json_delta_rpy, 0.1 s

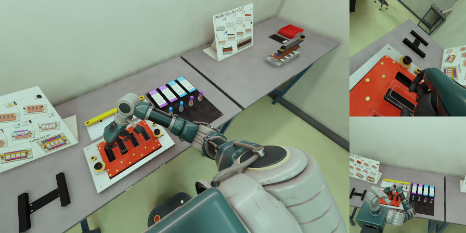R 454 55 945, -1 1 -100, -9 100 1, 19, tips 17 23 107, 17 70 108, 6 44 65, -10 42 58, -22 42 52. Base. Head -30 56. Camera 115 -37 1541, 48 -28 -83, -50 -87 0

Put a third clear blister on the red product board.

{"arm": {"position": {"x": 0.1, "y": 0.4, "z": 0.2}, "grip": 0.05}}
